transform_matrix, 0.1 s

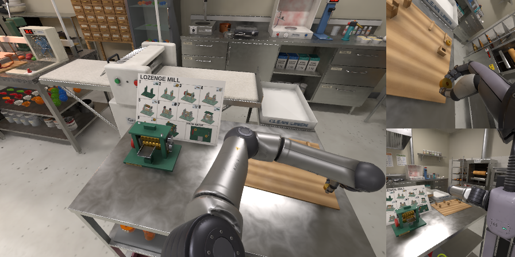R -316 -499 70, 0 0 -100, -50 -87 0, 21, tips 13 22 104, 20 55 105, 4 56 105, -8 34 50. Base. Head -78 40. Camera 66 -86 603, 16 -75 -64, -98 -21 0
matrix: 0.867 -0.499 0.004 -0.316 -0.499 -0.867 0.002 -0.499 0.002 -0.004 -1.000 0.070; gripper: 0.021; thumb: 0.013 0.022 0.104; index: 0.020 0.055 0.105; middle: 0.004 0.056 0.105; ring: -0.008 0.034 0.050
base: 0.000 0.000 0.000
head: -1.360 0.699

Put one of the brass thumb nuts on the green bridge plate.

matrix: 0.867 -0.498 0.004 -0.316 -0.498 -0.867 0.002 -0.499 0.003 -0.004 -1.000 0.070; gripper: 0.007; thumb: 0.014 0.035 0.101; index: 0.019 0.049 0.104; middle: 0.005 0.049 0.103; ring: -0.008 0.034 0.049
